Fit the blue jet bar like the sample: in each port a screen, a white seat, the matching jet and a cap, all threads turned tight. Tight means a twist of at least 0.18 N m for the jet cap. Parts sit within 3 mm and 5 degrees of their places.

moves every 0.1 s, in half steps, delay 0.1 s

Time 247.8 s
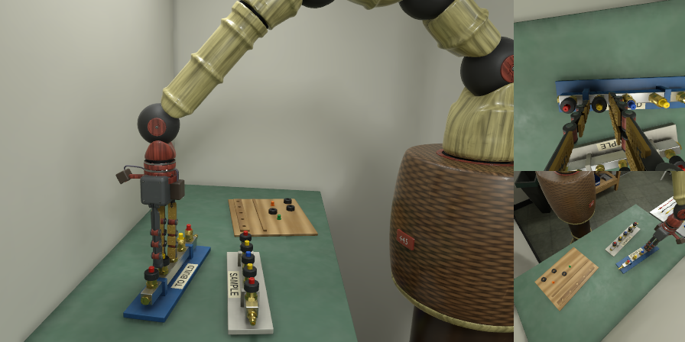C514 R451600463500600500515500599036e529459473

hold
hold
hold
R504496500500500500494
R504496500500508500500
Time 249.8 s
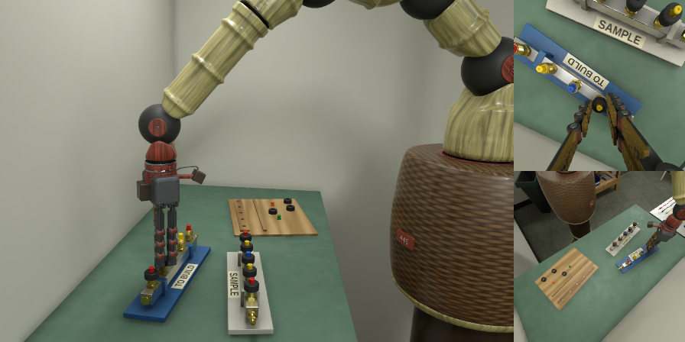C514 R452600463500600500538500408027e529459473

R501498502500610500500
R501498502500610500500
R501498502500610500500
R501498502500610500500
R502498504502610499500
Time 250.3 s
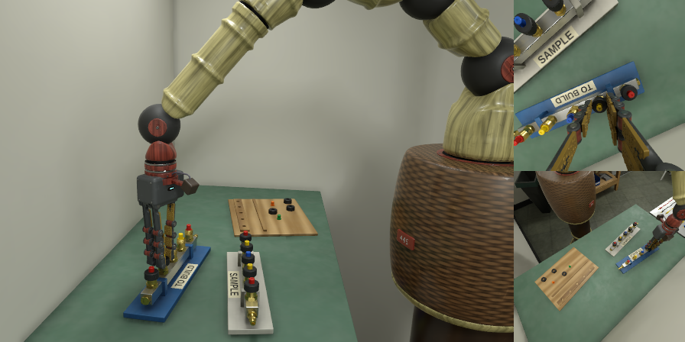C514 R452600463500600500441500420027e529459473

R502498504502610499500
R502498504502610499500
R502498504500610500500
R503498503500610500500
R503498503502610499500
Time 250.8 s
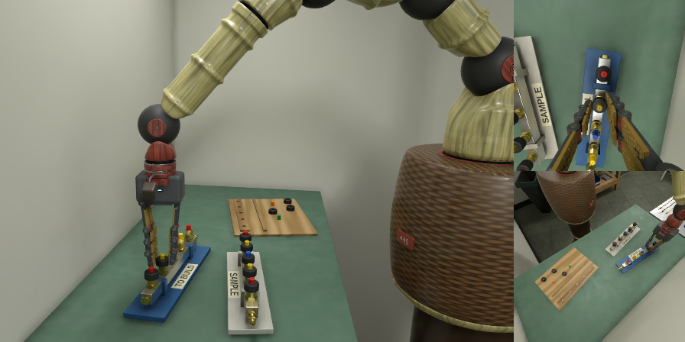C514 R452600463500600500400500510027e529459473

R503498503502608499500
R503498503502608499500
R503498503500602500500
R503498503500564500500
R503498503502524499500
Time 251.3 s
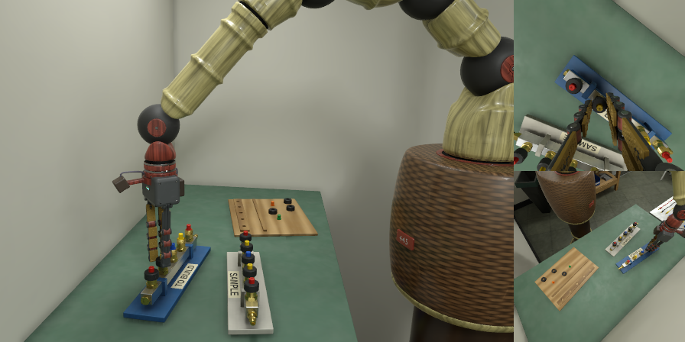C514 R452600463500600500455500589027e529459473

hold
hold
R503496503500498500510
R503496503500498500509
hold
hold
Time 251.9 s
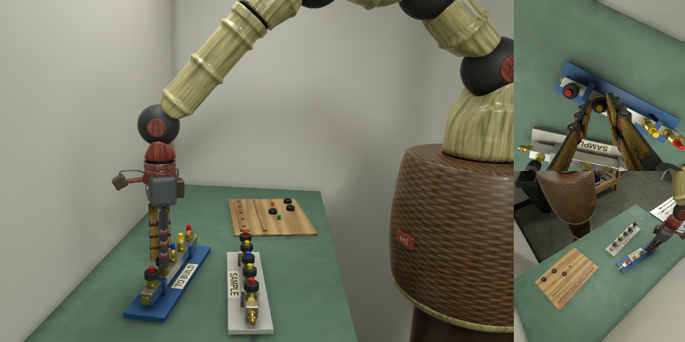C514 R452600463500600500464500593028e529459473

hold
hold
R502498499500492500500
R502498499500454500500
R503496501500414500500
